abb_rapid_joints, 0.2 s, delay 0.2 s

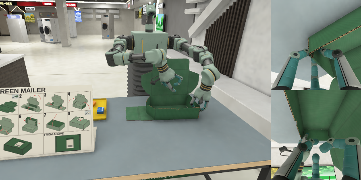R joints 82 20 -77 80 -108 88 62, 565 22 162, -1 50 -86, -86 44 27, 9, tips 0 0 147, 16 9 109, -16 9 109. L joints 87 10 -107 35 -104 107 -106, 619 155 55, -22 -4 -97, -10 -99 7, 10, tips 0 14 147, 4 -11 143, -9 -11 141. Torso joints 326. Base. Camera 1437 -387 553, -90 18 -39, 19 98 2
T_ROB_R: MoveAbsJ [82.3,20.1,-76.6,79.7,-108.2,87.8,62.1], vmax, fine, tool0;
T_ROB_R: g_MoveTo 9.4;
T_ROB_R: Set_thumb [0.0,0.5,146.7];
T_ROB_R: Set_index [16.2,9.4,108.6];
T_ROB_R: Set_middle [-16.5,9.3,108.7];
T_ROB_L: MoveAbsJ [86.9,9.9,-106.9,34.9,-103.7,106.5,-106.5], vmax, fine, tool0;
T_ROB_L: g_MoveTo 10.5;
T_ROB_L: Set_thumb [0.0,13.6,146.7];
T_ROB_L: Set_index [4.2,-10.9,142.6];
T_ROB_L: Set_middle [-9.1,-11.2,141.5];
Set_torso [326.1];
Set_base [0.0,0.0,0.0];

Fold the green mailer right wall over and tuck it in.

T_ROB_R: MoveAbsJ [75.0,10.0,-71.9,75.0,-113.0,82.4,85.7], vmax, fine, tool0;
T_ROB_R: Set_thumb [0.0,-0.1,146.9];
T_ROB_R: Set_index [16.5,9.6,108.7];
T_ROB_R: Set_middle [-16.5,8.6,109.4];
T_ROB_L: MoveAbsJ [87.1,9.9,-106.9,35.1,-103.7,106.6,-106.3], vmax, fine, tool0;
T_ROB_L: g_MoveTo 0.0;
T_ROB_L: Set_thumb [0.0,-7.6,135.2];
T_ROB_L: Set_index [-8.3,4.5,131.7];
T_ROB_L: Set_middle [-0.4,-0.7,134.6];
Set_torso [325.2];
Set_base [0.0,-0.1,0.0];
